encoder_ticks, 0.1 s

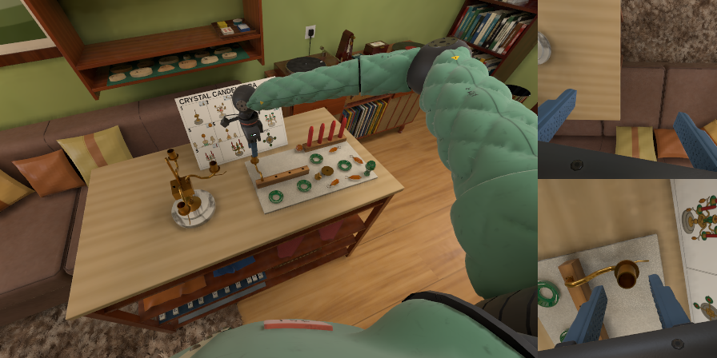R joints 90 28 -108 96 -90 75 -32, 773 -86 119, -6 -1 -100, 98 17 -6, 48. L joints 21 109 -9 110 114 -95 16, 539 597 556, 0 0 -100, 0 100 0, 110. Torso joints 748. Base. Head -9 50. Camera 138 -66 706, 63 -8 -78, -16 -99 -3
3074,2371,814,3138,1025,2904,1680,48,2288,3293,1951,3296,3341,964,2231,110,748,0,0,2048,1942,2618

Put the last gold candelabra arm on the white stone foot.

3072,2373,813,3138,1023,2902,1680,48,2296,3294,1943,3295,3340,964,2230,110,748,0,0,2048,1942,2618
